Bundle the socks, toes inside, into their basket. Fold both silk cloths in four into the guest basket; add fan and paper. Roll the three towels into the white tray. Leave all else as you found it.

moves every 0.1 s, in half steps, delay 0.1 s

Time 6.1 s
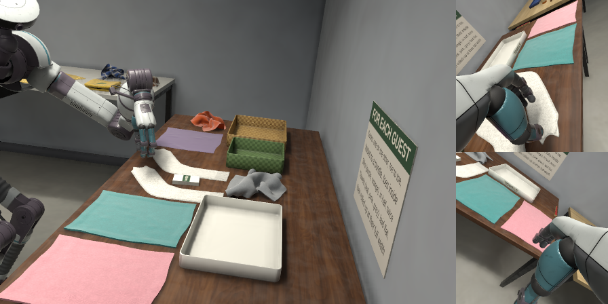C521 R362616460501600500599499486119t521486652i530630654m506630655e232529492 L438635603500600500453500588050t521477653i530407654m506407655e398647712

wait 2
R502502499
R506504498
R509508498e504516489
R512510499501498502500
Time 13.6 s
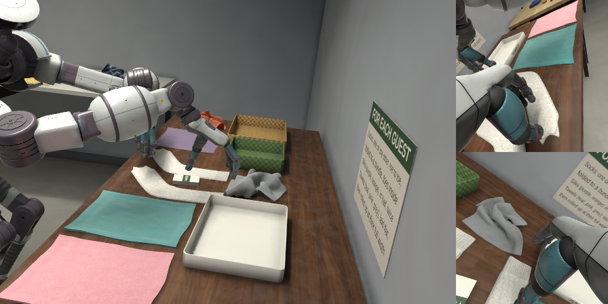C521 R500630558500600500599500486119t521486652i530630654m506630655e374602510 L438635603500600500453500588050t521477653i530407654m506407655e407615733

R500516503t500507501i500492501m500492500 L500512497499500498500e498500504
R498514501t500510501i500490501m500490500 L500510497
R498514501t500511501i500489500m500489500 L500510497
R498514501t500511500i500490500m500489500 L500510497
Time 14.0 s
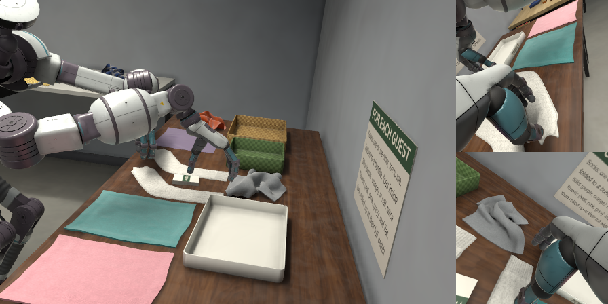C521 R500633558500600500599500486105t522495653i530619655m506621655e374603510 L439637602500600500453500588050t521477653i530407654m506407655e406615733

R498514501499500498500t500511500i500490500m500489500 L500512497
R500514500t500511500i500490500m500489500 L502510499
R498514501t500511500i500489500m500489500 L500510497
R500514503t500511500i500489500m500488500 L500510497
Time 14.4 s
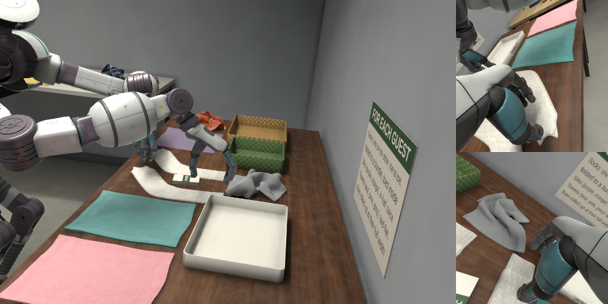C521 R500636558501600500599499486078t522509653i530607655m506607655e374605509 L439639602500600500453500588050t521477653i530407654m506407655e406617733

R500514503t500509500i500489500m500488500e498500497 L500510497497500500500
R500516503t500509500i500495500m500495500 L502510499
R498514501t500502500i500495500m500495500 L502510499
R498514501502500499500t500502500 L500510497
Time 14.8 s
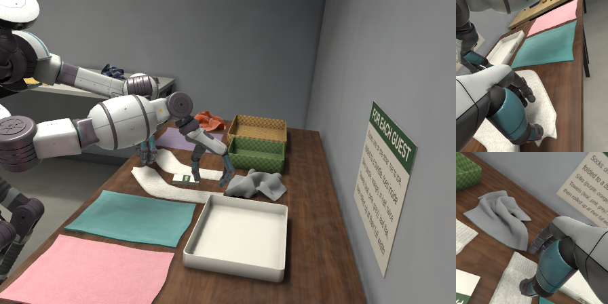C521 R500639559501600499599499486055t522520653i530596655m506596655e373605509 L439642601500600499453501588050t521477653i530407654m506407655e406618733

R498514501t500499500i500499500m500499500 L500510497
R498516501t500507499i500495499m500498499 L500510497
R501514502499500498500t500501500i500499500m500499500 L500510497
R501514502t500502500i500498500 L502512499
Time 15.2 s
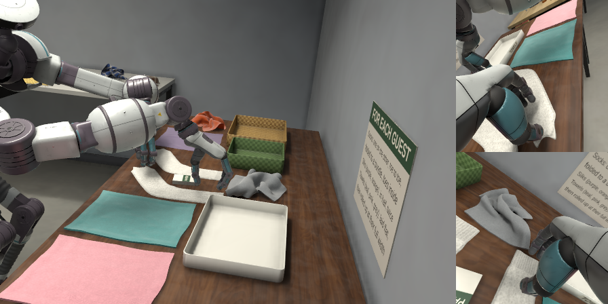C521 R500642559501600500599499486050t522523653i530592654m506593654e372607509 L439644601500600499453501588050t521477653i530407654m506407655e405619733

R498514501i500502500 L502512499
R498514501m500501500 L500510497499500498500
R498514501 L500508497
R498514501 L500510497
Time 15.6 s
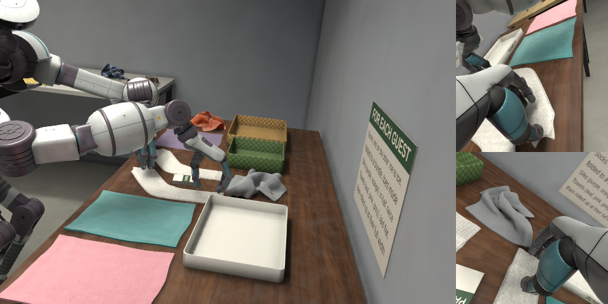C521 R500644559502600499599498486050t522523653i530592654m506593655e372608509 L439646600501600498453502588050t521477653i530407654m506407655e405621733

R498514501 L502510499
R500514500 L500510497
L500506500
R500504500500500497500
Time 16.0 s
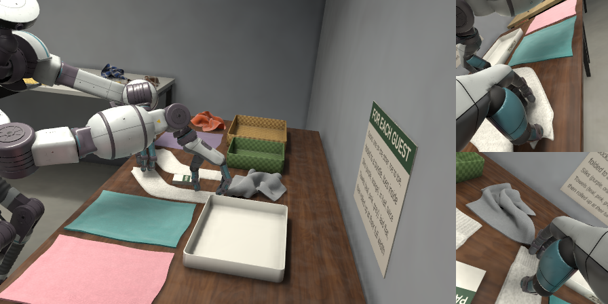C521 R500647560502600499599498486050t522523653i530593654m506594654e372610509 L439647600501600498453502588050t521477653i530407654m506407655e405622733

hold
R498500501500500500500
hold
hold
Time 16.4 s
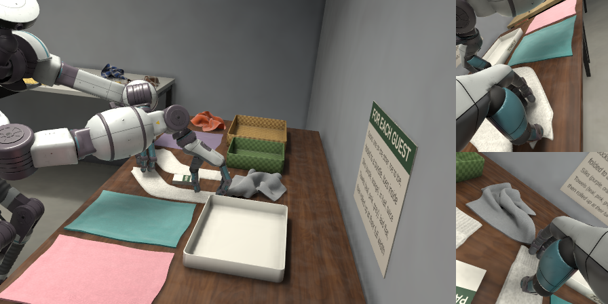C521 R499648560503600500599497486051t522523653i530593654m506594654e371610509 L439648600501600498453502588050t521477653i530407654m506407655e404622733

R502506499 L500506500
R500510500 L500510500
R500510500 L500510500
hold
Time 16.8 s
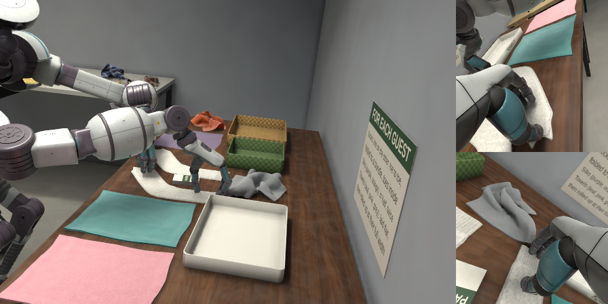C521 R499649560502600500599498486051t522523653i530593654m506594654e371611509 L439649600501600498453502588050t521477653i530407654m506407655e404623733

hold
hold
R500502500 L500504500
R500506500 L500506500
hold
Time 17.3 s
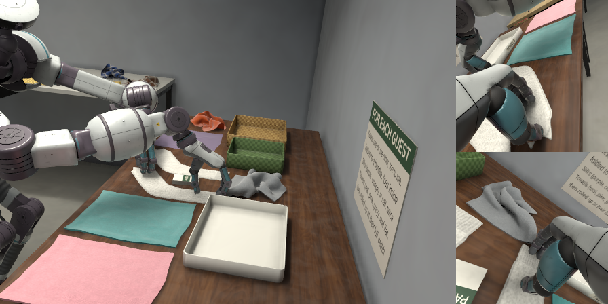C521 R499650560502600500599498486051t522523653i530593654m506594654e371611509 L439650600501600498453502588050t521477653i530407654m506407655e404623733

hold
hold
R500502500 L500502500
R500506500 L500506500
hold
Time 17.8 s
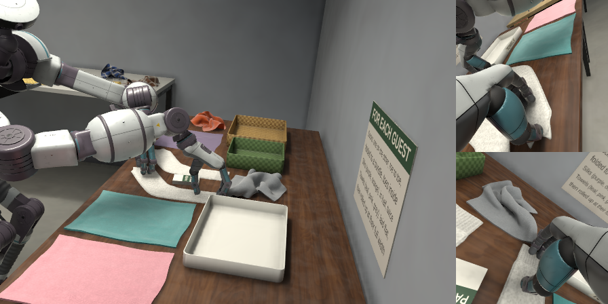C521 R500650560502600500599497486050t522523653i530593654m506594654e371611509 L439651600501600498453502588050t521477653i530407654m506407655e404623733

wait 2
L502502499
L502504499
L500506500
L500504500
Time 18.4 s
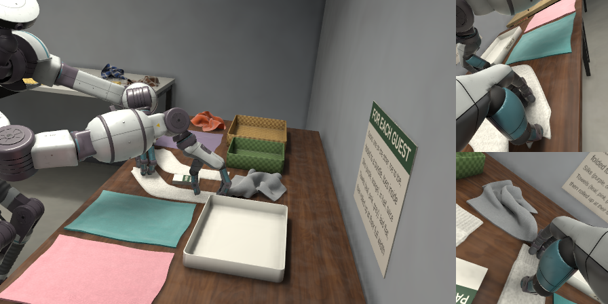C521 R499650560502600500599498486050t522523653i530593654m506594654e371611509 L439651600501600498453502588050t521477653i530407654m506407655e404624733

Rt499500500
hold
Rt500502500i500499500m500498500 Lt500497500i500501500m500502500
R499502498t500505500i500496500m500495500 L502504499t500494500i500504500m500505500
R496502501 L502504496
R496504501t500505500i500496500m500495500 L504504495i500504500m500505500
R496504501t500504500i500496500m500495500 L505504494t500496500i500504500m500505500
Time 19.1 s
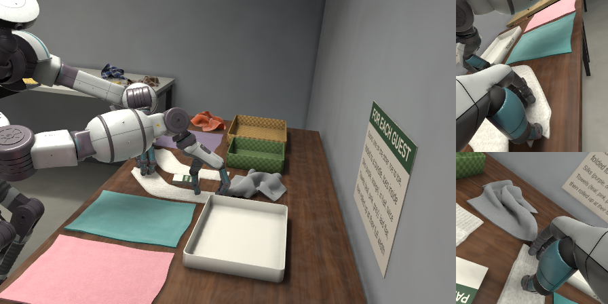C521 R499650560502600500599498486043t521527653i530589654m506589654e371612509 L439651600501600498453502588042t521473653i530410654m506411655e404624732

R494502499t500504500i500496500m500495500 L505504494i500504500m500505500
R493502500t500504500i500496500m500495500 L504504495t500496500i500504500m500505500
Rt500504500i500496500m500495500 L504504495t500496500i500504500m500505500
R496504501t500504500i500496500m500495500 L504504495t500496500i500504500m500505500
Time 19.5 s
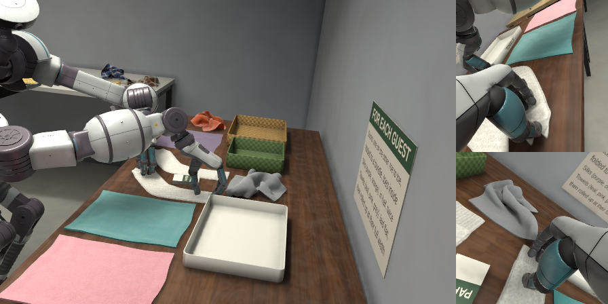C521 R497650560502600500599498486033t521531653i530585654m506583654e370612508 L440651598501600498453502588034t521470653i530415654m506417655e404624731

R494504499t500504500i500496500m500495500e494494492 L502504493t500496500i500504500m500506500
R493502500t500505500i500496500m500495500 L502504493t500495500i500504500m500506500
R494502499t500504500i500496500m500495500 L502504493t500495500i500504500m500506500
R496504501t500504500i500496500m500495500 L504504495t500495500i500504501m500506500
